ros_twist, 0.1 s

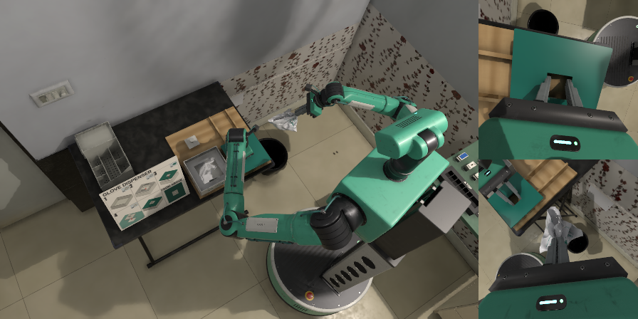R 531 -181 904, 42 40 -82, 68 -73 -1, 2. L 581 85 776, -7 -29 -96, -98 22 1, 31. Base. Camera 67 758 2383, 28 -35 -89, -68 -73 6

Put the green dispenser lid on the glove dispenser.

right_twist: {linear: {x: 0.000, y: 0.000, z: 0.000}, angular: {x: 0.00, y: 0.00, z: 0.00}}
right_gripper: {position: 0.003}
left_twist: {linear: {x: 0.000, y: 0.000, z: 0.024}, angular: {x: 0.00, y: 0.00, z: 0.00}}
left_gripper: {position: 0.040}
cmd_vel: {linear: {x: 0.000, y: 0.000}, angular: {z: 0.00}}
